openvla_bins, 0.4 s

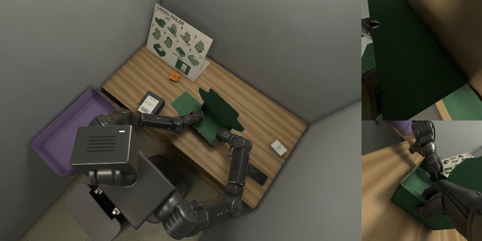R 225 104 1187, -4 28 96, -65 -73 19, 3, tips 12 25 105, 18 40 102, 5 41 102, -8 37 46, -18 35 43. L 116 -52 1249, 28 -65 70, -94 -34 6, 0, tips 11 -30 104, 19 -43 105, 5 -42 104, -8 -36 49, -18 -35 45. Base. Camera 1223, 1 -32 -95

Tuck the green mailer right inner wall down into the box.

127 128 129 128 128 128 0 125 110 143 130 137 133 129 137 134 128 128 128 128 128 128 128 128 127 116 122 130 0 128 128 128 128 128 128 128 128 128 128 128 128 128 128 128 128 128 128
